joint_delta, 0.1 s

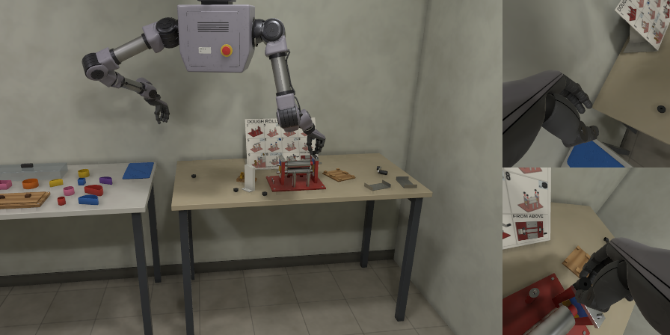R joints -17 13 92 -20 -53 62, 353 -421 164, 0 1 -100, 68 -73 -1, 18, tips 15 30 124, 22 63 125, 5 63 125, -12 41 57, -27 39 52. L joints -46 61 126 25 -32 26, 318 385 311, 1 0 -100, -94 34 0, 31, tips 15 -24 124, 23 -70 125, 5 -70 125, -13 -70 121, -33 -71 109. Torso joints 762. Base. Camera -1744 -384 822, 93 13 -34, 14 -99 0

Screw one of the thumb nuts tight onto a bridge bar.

R580442433389318748485t502515495i499491497m500492497r500501499l500501499 L502498500503499496501t500500500i500500500m500500500r500500500l500500500 B500500500
